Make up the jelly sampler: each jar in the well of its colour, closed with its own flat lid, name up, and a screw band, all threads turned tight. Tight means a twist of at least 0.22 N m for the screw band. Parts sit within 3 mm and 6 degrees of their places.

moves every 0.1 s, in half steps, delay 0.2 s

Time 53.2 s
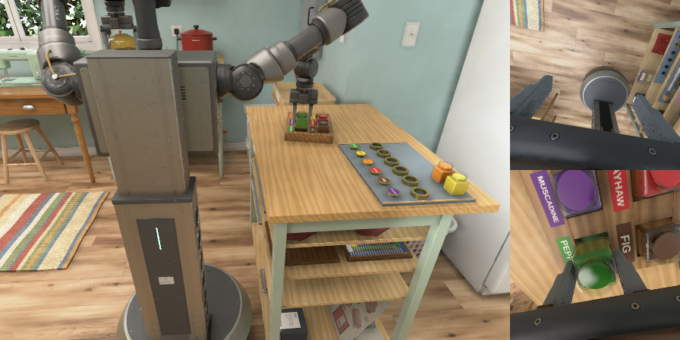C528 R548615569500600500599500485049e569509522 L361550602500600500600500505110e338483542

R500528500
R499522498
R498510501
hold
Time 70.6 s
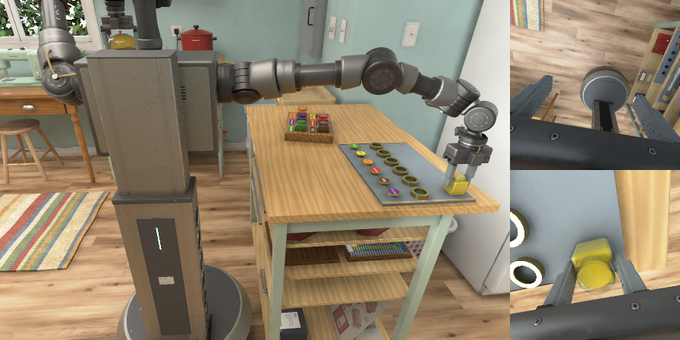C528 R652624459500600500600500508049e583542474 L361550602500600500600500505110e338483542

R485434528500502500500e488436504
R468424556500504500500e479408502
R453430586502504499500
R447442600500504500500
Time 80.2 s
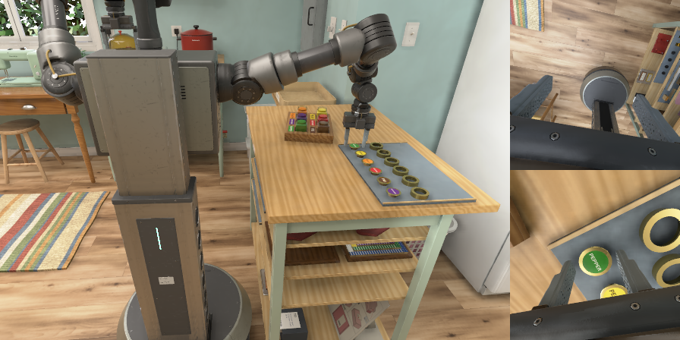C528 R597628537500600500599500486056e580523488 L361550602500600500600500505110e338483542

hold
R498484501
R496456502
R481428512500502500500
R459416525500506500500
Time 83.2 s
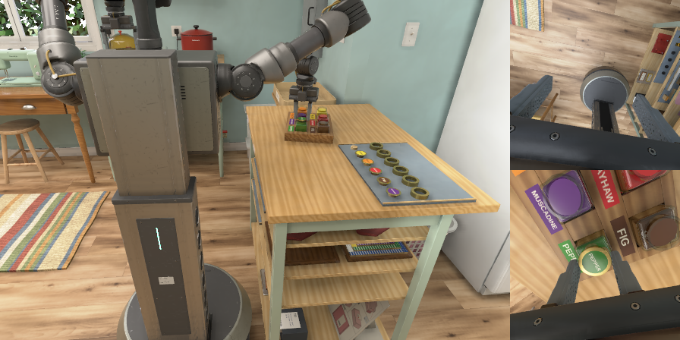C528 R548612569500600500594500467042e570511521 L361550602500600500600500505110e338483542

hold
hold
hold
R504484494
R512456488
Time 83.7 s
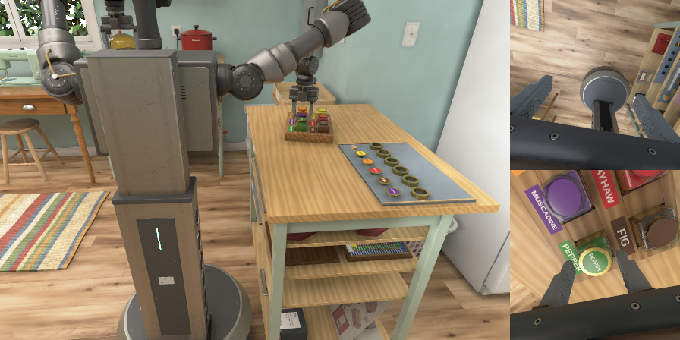C528 R548612569500600500594500467056e570511521 L361550602500600500600500505110e338483542

R530444471
R555458448
R570484430
R578504423
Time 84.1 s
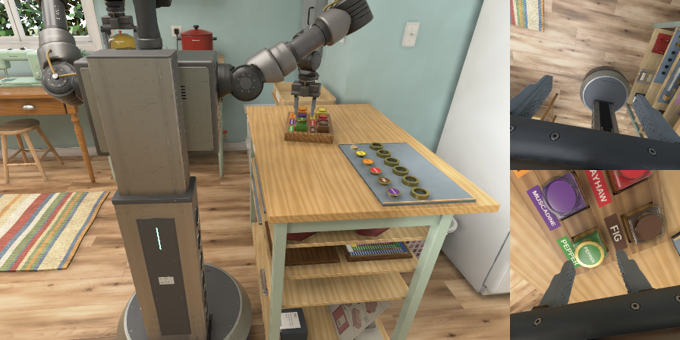C528 R551606567500600500594500467056e571509515 L361551602500600500600500505110e338483542

R579516425
R579524425
R576528424
R578530423
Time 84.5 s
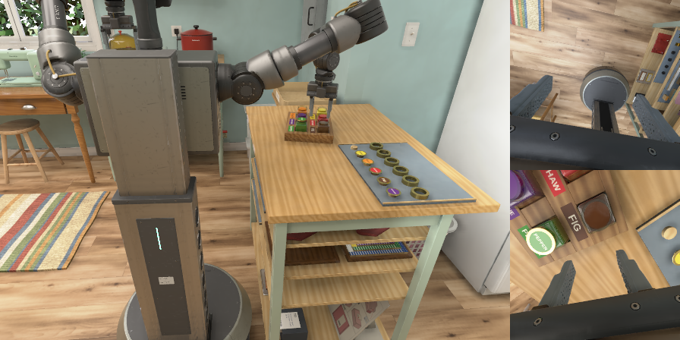C528 R565605553499600500594501467056e576514496 L361550602500600500600500505110e338483542

R576532424
R575534427
R576538429
R576540429
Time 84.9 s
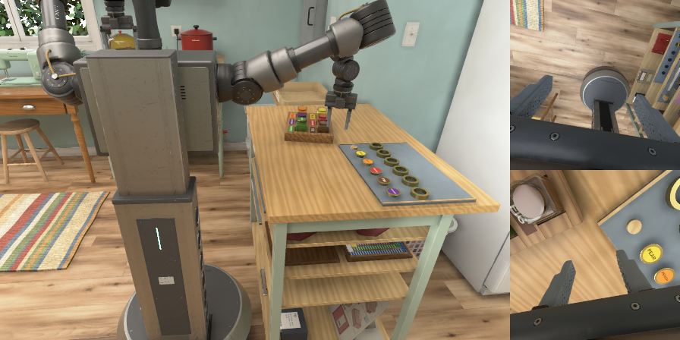C528 R580610538499600500594501467056e576514483 L361550602500600500600500506110e338483542

R566540436
R549536451
R531526469
hold
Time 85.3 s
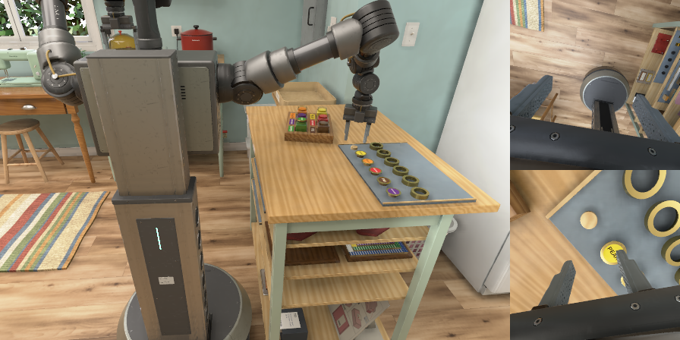C528 R593617526499600500594501467056e575515476 L361550602500600500600500505110e338483542

hold
R498498501502500499500
hold
hold
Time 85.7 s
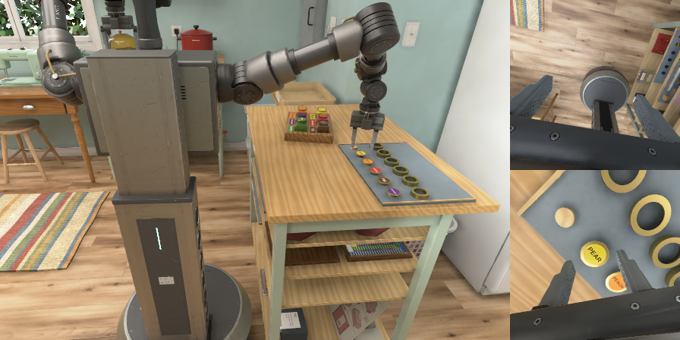C528 R598622521500600500594500467056e576517475 L361550602500600500600500505110e338483542

hold
hold
hold
R499500503
hold
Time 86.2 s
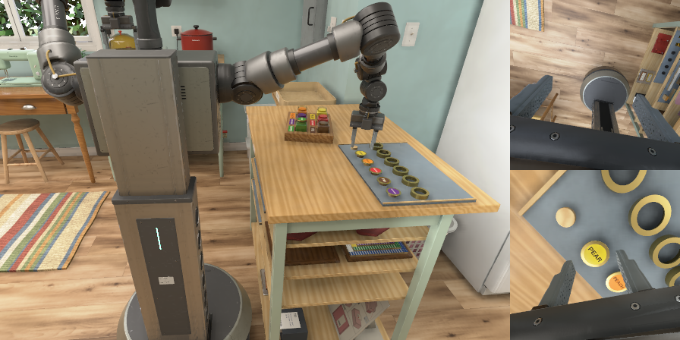C528 R598622521500600501594500467056e576516474 L361550602500600500600500505110e338483542

hold
hold
R499516498
R499532498
R499534498
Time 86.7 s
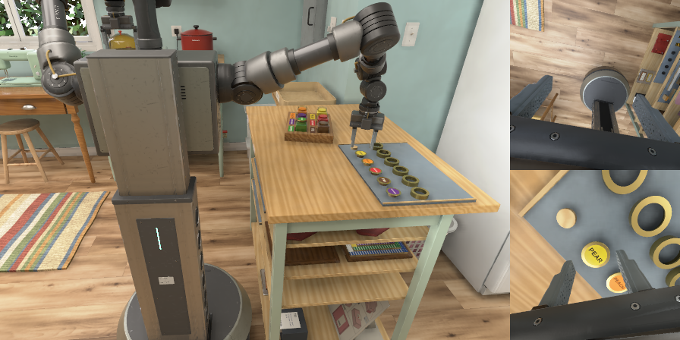C528 R598622521500600501594500467056e576517474 L361550602500600500600500505110e338483542

R502524499
R502512499
hold
hold
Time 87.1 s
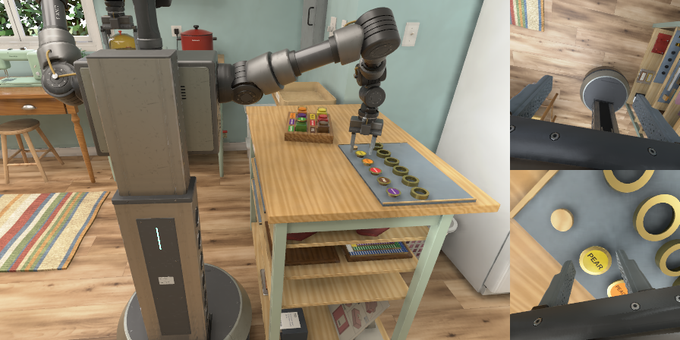C528 R598627521500600501594500467056e577520475 L361550602500600500600500505110e338483542

R498500501500500500484
hold
R500500500
hold
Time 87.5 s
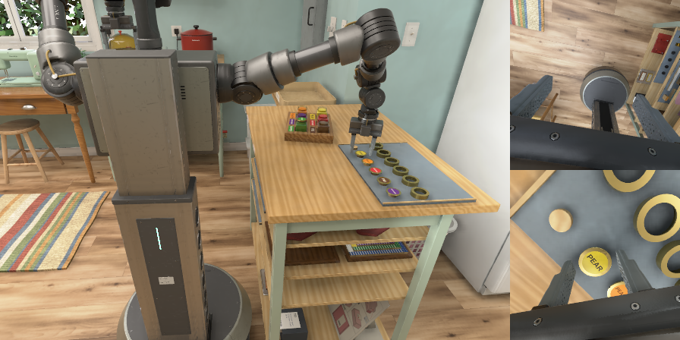C528 R598628521500600501594500467056e577520476 L361550602500600500600500505110e338483542

R500494500
R498470505
R495442516
R488426544500502500500
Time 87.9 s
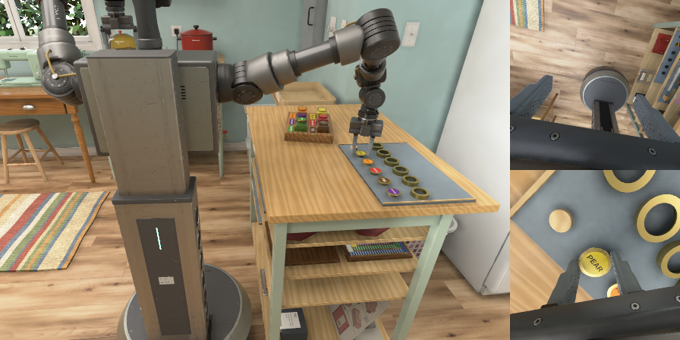C528 R598628521500600501594500467042e577520476 L361550602500600500600500505110e338483542

R479426575500504500500
R474440600500506500500
R472456610498508501500
R470470615498508501500
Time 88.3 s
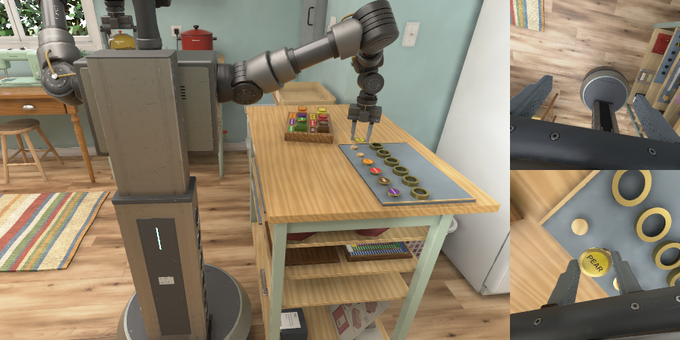C528 R596615528500600501594500466042e576515478 L361550602500600500600500506110e338483542

R471478617500508500500
R468482621502506499500
R470488620502506499500
R468492621500508500500
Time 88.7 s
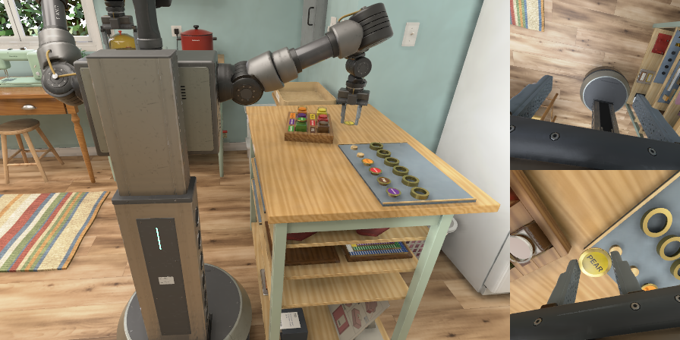C528 R591608551500600500592500461042e578517494 L361550602500600500600500505110e338483542

R468496621500508500500
R467498623502506499500
R467500623503506501500
R469504622503506501500
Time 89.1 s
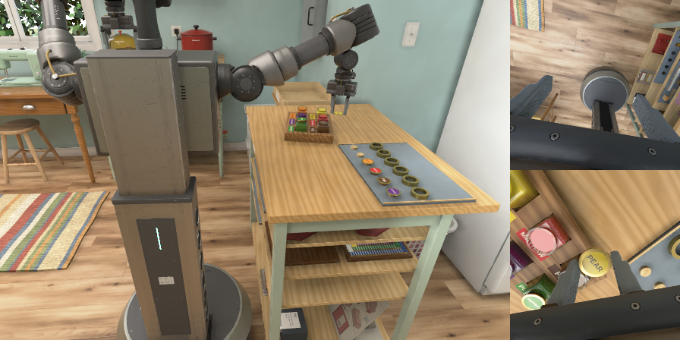C528 R585606574500600499590499456042e575518516 L361550602500600500600500505110e338483542

R470508620503506501500
R474512600502506499500
R479512575
R489506541
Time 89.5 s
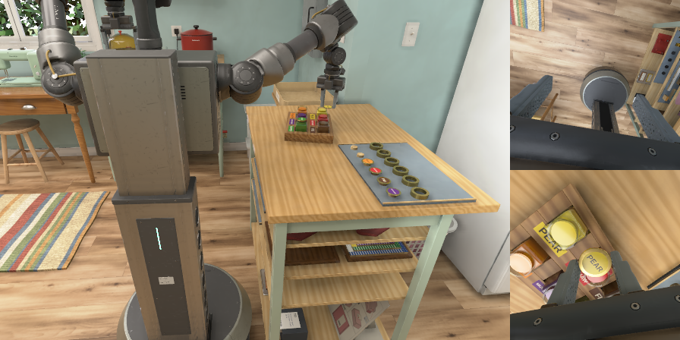C528 R579608597500600499588500452042e564516540 L361550602500600500600500505110e338483542

R496500515
hold
hold
hold
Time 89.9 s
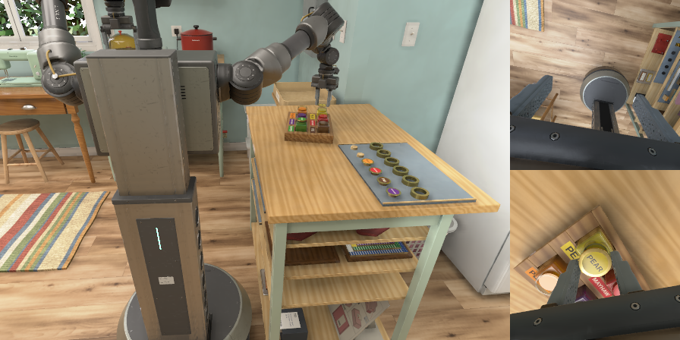C528 R576609607500600500587500451042e558519549 L361551602500600500600500505110e338483542

hold
R501506502
R503512501
R503514501
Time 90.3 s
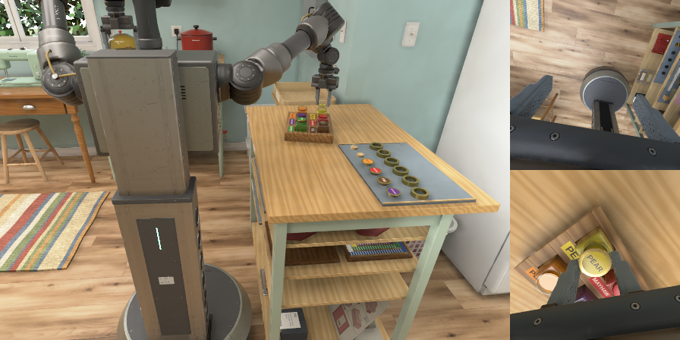C528 R576609607500600500587500451042e558518549 L361550602500600500600500505110e338483542

R503512501
hold
R500502500
hold
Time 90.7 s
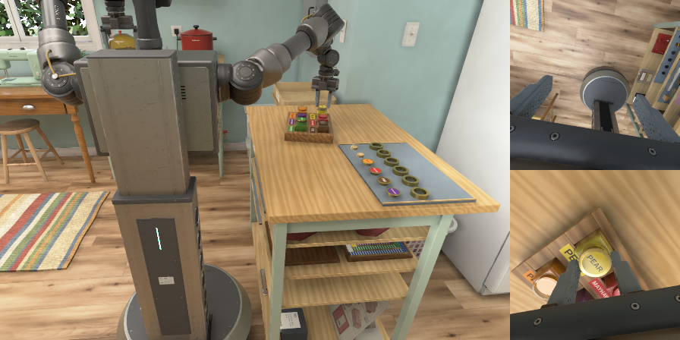C528 R577612608500600500587500451042e558520550 L361550602500600500600500505110e338483542

hold
hold
R500500500500500500514
hold
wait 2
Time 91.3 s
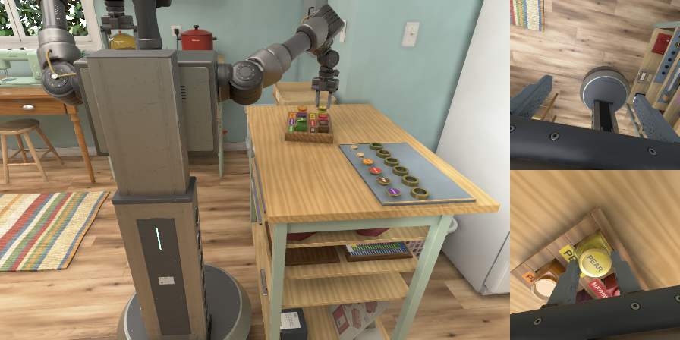C528 R577612608500600500587500451047e558520550 L361550602500600500600500505110e338483542

R499496498
R502472490
R505450475
R514452442
R520472410
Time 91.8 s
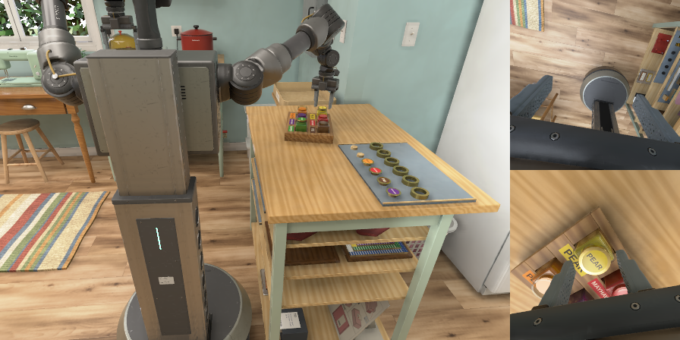C528 R577611607500600500587500451056e558519549 L361551602500600500600500506110e338483542

R524492390
R526502386
R526506386
R524506387
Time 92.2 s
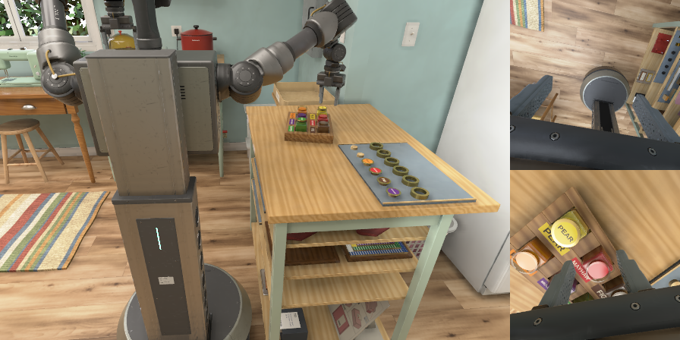C528 R580604595500600500587500451056e566514533 L361551602500600500600500505110e338483542

R523508388e535512395
R523510388e526510395
R524512387e517506400
R524514387e510502399
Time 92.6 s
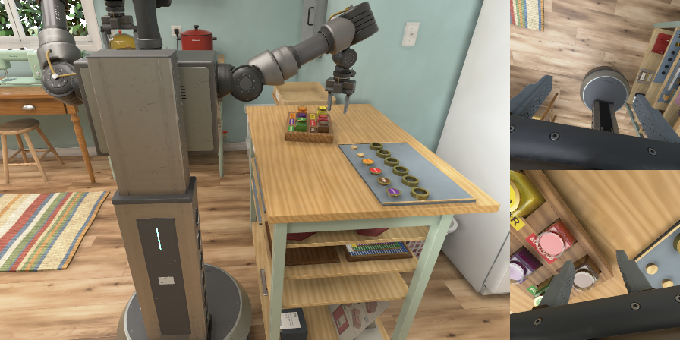C528 R585605573500600501587500451056e576517511 L361550602500600500600500505110e338483542

R524514387e498490405
R524514387e489482410
R525516389e483478417
R525520389
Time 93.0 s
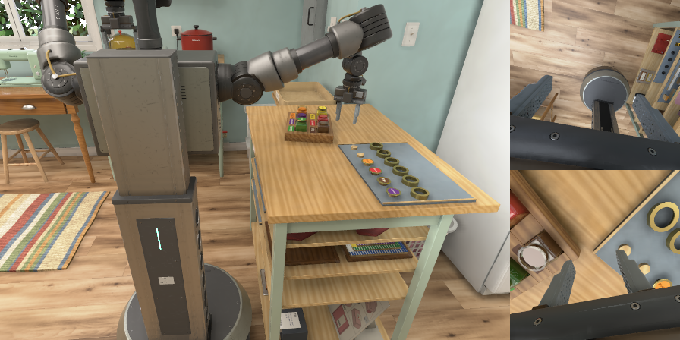C528 R590608548500600501587500451056e578517491 L361550602500600500600500506110e338483542

R524522390
R524526390
R524530392
R523536397
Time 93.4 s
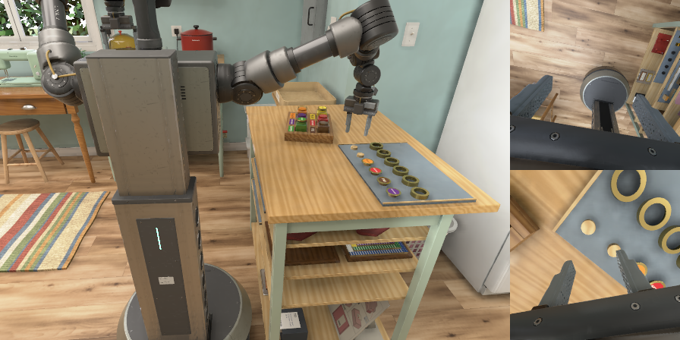C528 R595612527500600500587500451056e574513475 L361550602500600500600500506110e338483542

R518538420
R512538447
R505526475
hold
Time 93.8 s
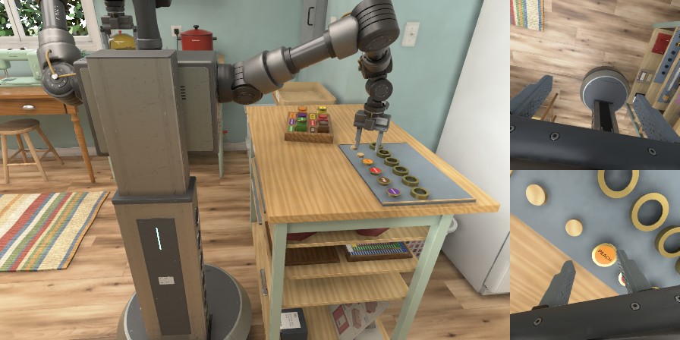C528 R598618509500600500587500451056e571513464 L361550602500600500600500505110e338483542

hold
hold
hold
R503516501
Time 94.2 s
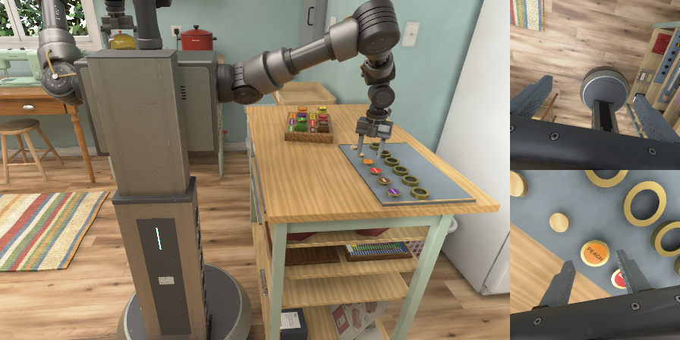C528 R599622504500600500587500451056e571514463 L361550602500600500600500505110e338483542

R503530501
R503532501
R501522502
hold
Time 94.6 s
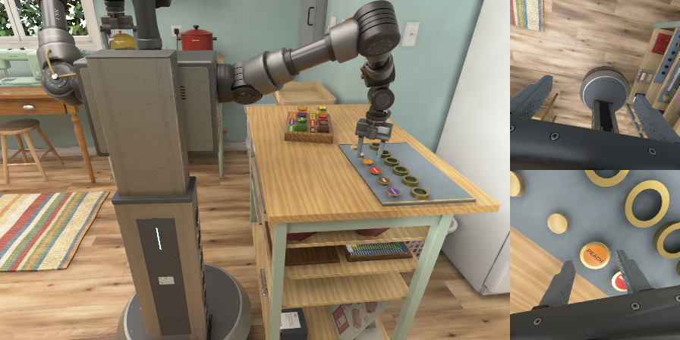C528 R600625504500600500587500451056e572516463 L361550602500600500600500505110e338483542

R498504501
R499500498
R499500498500500500484
hold
